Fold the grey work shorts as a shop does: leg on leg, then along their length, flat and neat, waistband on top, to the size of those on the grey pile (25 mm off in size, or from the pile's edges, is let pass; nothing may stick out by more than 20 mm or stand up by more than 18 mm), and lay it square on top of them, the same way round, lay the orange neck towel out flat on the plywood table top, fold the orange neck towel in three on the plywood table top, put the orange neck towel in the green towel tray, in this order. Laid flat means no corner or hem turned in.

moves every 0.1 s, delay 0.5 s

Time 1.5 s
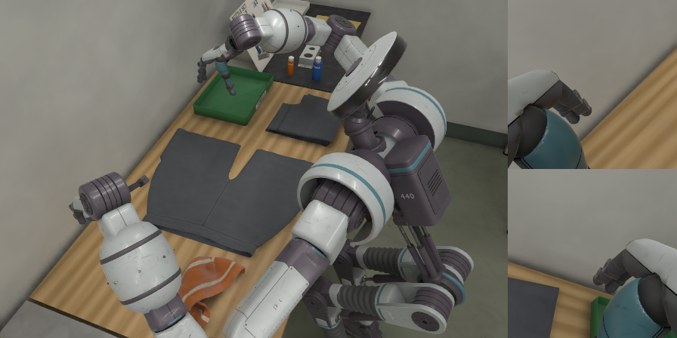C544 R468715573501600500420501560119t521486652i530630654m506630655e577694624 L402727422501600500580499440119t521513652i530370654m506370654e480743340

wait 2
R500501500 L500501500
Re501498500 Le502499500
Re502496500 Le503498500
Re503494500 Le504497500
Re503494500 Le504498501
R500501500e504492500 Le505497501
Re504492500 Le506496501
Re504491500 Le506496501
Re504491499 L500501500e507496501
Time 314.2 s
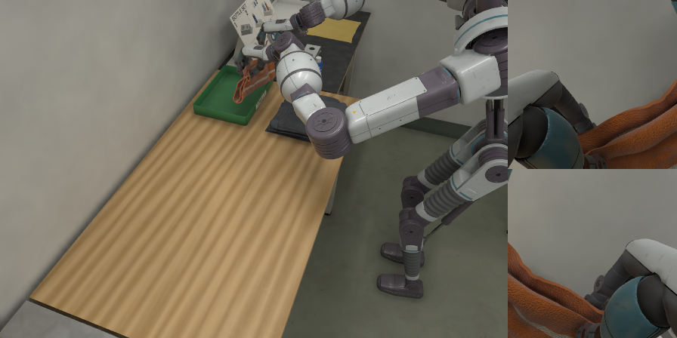C544 R511734667467594509410466526002t524541654i533564655m506564655e650673715 L491733622470594516583534455005t522458653i530433655m506432655e554699488

R479505509 L479504508
R477505509500499501500 L479506508
R478507509 L479506508500499501500
R478507509 L479506509
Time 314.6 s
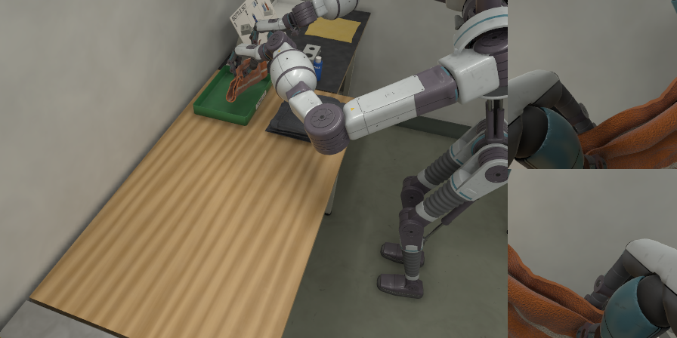C544 R503734670467594509410465526002t524541654i533564655m506564655e647674714 L485734624470594516583534456005t522458653i530433655m506432655e554699491

R477506509 L478506510
R477508509500500501500e483503490 L477508509501500501500
R476510509e483503489 L476510510
R475512510e482505488 L474512510
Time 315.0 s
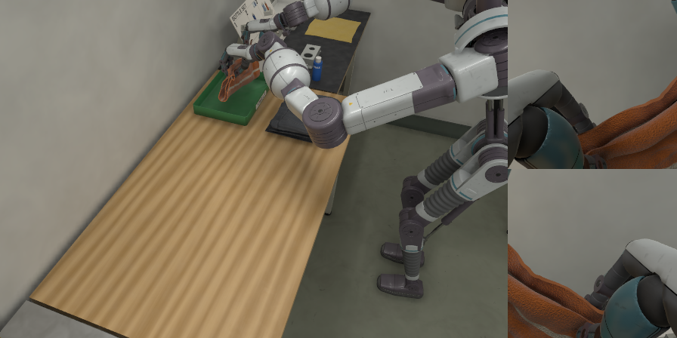C544 R494736674466594509410465524002t524541654i533564655m506564655e641674711 L476737628469594516583535457005t522458653i530433655m506432655e553698497

R474514510501500501500e481507486 L474512511
R476516510e482509486 L476516509501500502500
R479516508500500502500e485509486 L479516508
R486517506 L486518505
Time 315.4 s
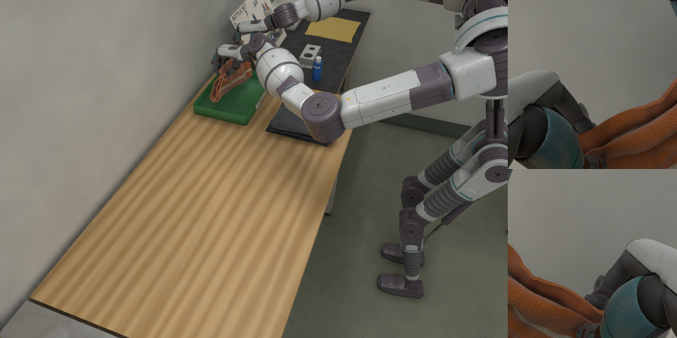C544 R484740678466593509410464524002t524541654i533564655m506564655e633676706 L466740632468593516583535458005t522458653i530433655m506432655e552698506

R493517504 L492517503
R498519501501500500500 L499520501500500500500
R501520500 L500520500e502506504
R501519499500500499500 L501518499499500499500
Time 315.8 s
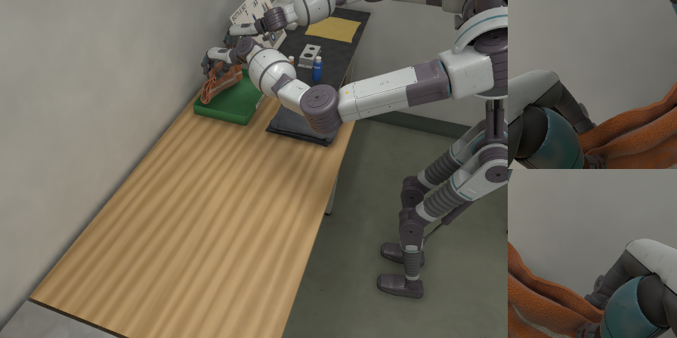C544 R474745682465593509410464524002t524541654i533564655m506564655e627678702 L457745636467593517583537458005t522458653i530433655m506432655e552698513

R503519498 L503519499
R507518497500500498500 L508518498499500498500
R513518495500500498500 L513518495499500498500
R517514493499500498500e508502505 L517515494499500498500
